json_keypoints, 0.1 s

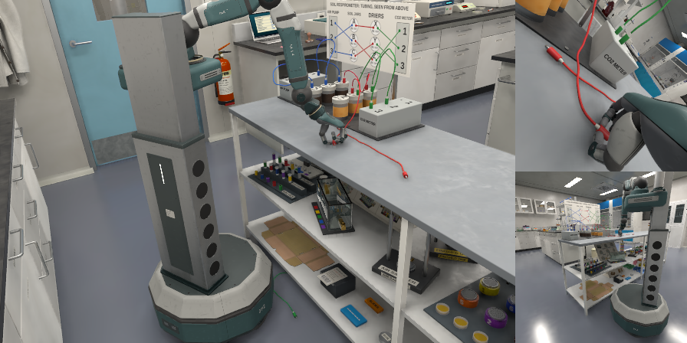R 292 -477 796, -9 -7 -99, 56 -83 1, 2, tips 18 34 106, 19 58 107, 6 44 68. Base. Camera -1047 -1131 1437, 71 55 -44, 58 -81 -8
{"arm": {"points": [302.9, -468.6, 914.8, 285.4, -468.2, 795.6, 297.9, -486.8, 795.8], "thumb": [18.4, 33.6, 105.6], "index": [18.9, 58.4, 106.7], "middle": [6.4, 43.7, 67.6]}, "base": [0.0, 0.0, 0.000]}

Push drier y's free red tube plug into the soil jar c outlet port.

{"arm": {"points": [312.0, -457.9, 911.0, 282.9, -471.7, 795.0, 297.5, -486.8, 795.0], "thumb": [18.1, 34.4, 105.2], "index": [19.2, 57.5, 106.7], "middle": [6.4, 43.7, 67.2]}}
